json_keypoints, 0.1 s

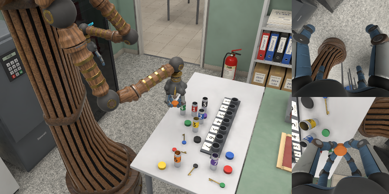R 566 -58 966, -1 6 -100, -59 80 6, 38, tips 0 -28 178, 29 0 178, 0 30 178, -29 0 178. L -48 550 947, 0 0 -100, 38 93 0, 195, tips 0 110 179, 110 0 179, 0 -110 179, -110 0 179. Base. Camera 432 -1240 1937, -3 79 -61, 100 -1 -6
{"right": {"points": [567.6, -65.6, 1086.2, 583.6, -81.4, 964.8, 549.2, -34.6, 968.1], "thumb": [0.0, -28.0, 178.1], "index": [28.8, 0.1, 178.1], "middle": [-0.2, 29.8, 178.4], "ring": [-29.0, 0.0, 178.5]}, "left": {"points": [-48.0, 550.5, 1067.1, -7.2, 650.1, 947.1, -88.8, 450.8, 947.2], "thumb": [0.0, 109.7, 178.9], "index": [109.8, 0.0, 178.8], "middle": [0.0, -109.8, 178.8], "ring": [-109.8, 0.0, 178.8]}, "base": [0.0, 0.0, 0.000]}

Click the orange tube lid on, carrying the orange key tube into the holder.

{"right": {"points": [566.6, -129.0, 1092.2, 577.7, -134.2, 970.8, 547.7, -102.7, 974.6], "thumb": [0.0, -17.0, 173.4], "index": [12.2, 0.9, 170.4], "middle": [-0.6, 12.8, 170.4], "ring": [-12.1, -0.9, 170.5]}, "left": {"points": [-47.8, 550.9, 1066.8, -7.0, 650.6, 946.8, -88.7, 451.3, 946.8]}}
